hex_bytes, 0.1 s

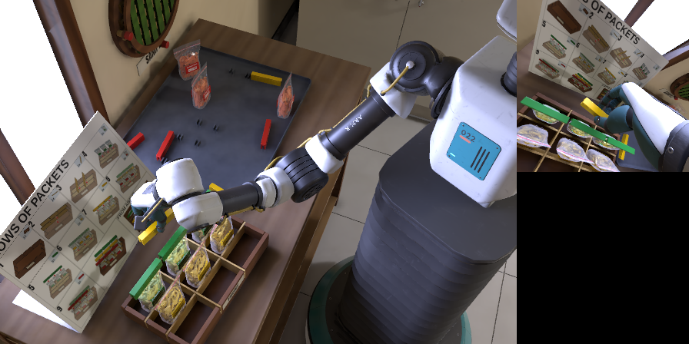R -216 1045 601, 11 99 -9, -83 14 53, 8, tips 17 37 125, 23 61 124, 4 59 122, -10 40 66, -22 39 60. Base. Camera 2044, 0 82 58, 100 0 0

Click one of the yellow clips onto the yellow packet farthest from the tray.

805802803800800800FEA8008008008008008008008008008008008008008008007F4801897
